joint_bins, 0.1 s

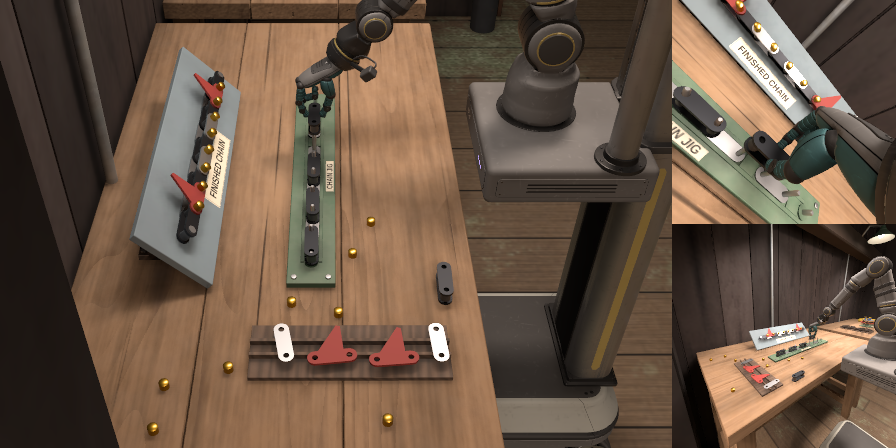R joints 1 13 1 128 -2 2 2, 483 15 85, 1 0 -100, 100 1 1, 10, tips 13 23 104, 13 54 105, 5 38 53. Torso joints 580. Base. Camera 448 1321 984, 0 -74 -67, -100 0 0

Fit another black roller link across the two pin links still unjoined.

132 129 132 129 128 124 126 0 128 128 128 128 128 128 128 128 128 128 128 128 128
